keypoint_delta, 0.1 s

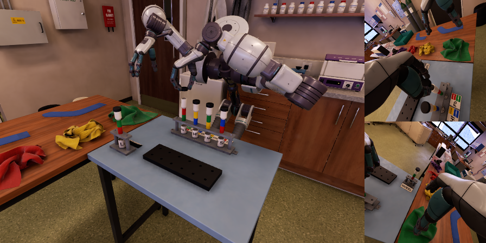R -188 223 1037, 0 100 0, -59 0 -81, 119, tips 21 -14 152, 30 130 154, 6 130 155. L 11 261 898, 1 100 1, 99 -1 16, 25, tips 21 -32 153, 34 -77 155, 9 -79 154. Camera 1374, 0 45 90, 100 -1 0

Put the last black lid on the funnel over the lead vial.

R500500500 L500506500485499498515499502t501486497i499507498m500506498
